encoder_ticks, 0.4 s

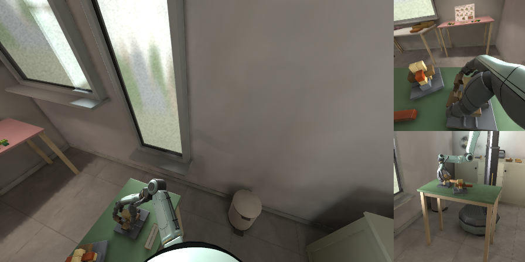R joints -22 8 91 50 -87 -18, 405 350 861, -58 32 -75, 53 85 -5, 106, tips 19 0 149, 27 116 150, 6 134 147, -17 127 143. Torso joints 693. Base. Head -4 40. Camera 115 -5 1683, 76 -5 -64, -6 -100 0
1797,2140,3085,2614,1056,1845,106,19,0,149,27,116,150,6,134,147,-17,127,143,693,0,0,2048,2007,2504

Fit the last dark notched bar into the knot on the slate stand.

1798,2140,3078,2616,1060,1841,91,20,11,150,27,105,151,6,134,147,-17,127,142,693,0,0,2048,2007,2506
